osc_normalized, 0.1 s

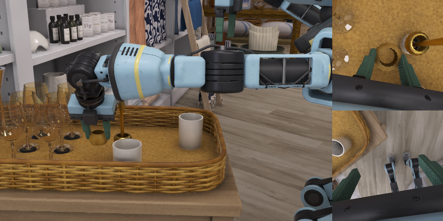R 469 63 310, 0 0 -100, 0 -100 0, 110. L 672 490 87, 16 -39 -91, -92 -38 0, 41. Camera 93 1291 483, 41 -86 -32, -90 -43 1

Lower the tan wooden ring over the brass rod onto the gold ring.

[0.000, 0.000, 0.000, 0.000, 0.000, 0.000, -1.00, -0.003, 0.003, 0.141, 0.000, 0.000, 0.000, 0.35]
